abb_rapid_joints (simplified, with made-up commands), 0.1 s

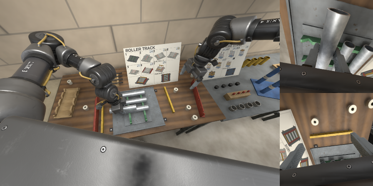R joints 110 22 -125 93 -58 21 44, 561 -200 200, -4 8 -100, -90 -44 0, 110. L joints 85 30 -109 139 -68 -25 124, 343 157 104, 7 -20 -98, 94 34 -1, 33. Torso joints 825. Base. Head 10 57. Camera 119 13 667, 53 10 -84, 18 -98 0
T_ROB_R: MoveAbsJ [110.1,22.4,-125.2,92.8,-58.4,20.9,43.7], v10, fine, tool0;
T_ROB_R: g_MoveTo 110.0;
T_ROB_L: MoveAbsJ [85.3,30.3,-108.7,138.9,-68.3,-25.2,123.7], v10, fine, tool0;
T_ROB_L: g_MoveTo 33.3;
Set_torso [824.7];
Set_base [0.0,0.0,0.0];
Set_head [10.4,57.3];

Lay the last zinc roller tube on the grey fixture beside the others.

T_ROB_R: MoveAbsJ [110.2,22.5,-125.1,92.9,-58.4,20.8,43.8], v10, fine, tool0;
T_ROB_L: MoveAbsJ [84.2,18.4,-108.9,137.3,-70.6,-27.6,134.8], v500, fine, tool0;
T_ROB_L: g_MoveTo 0.5;
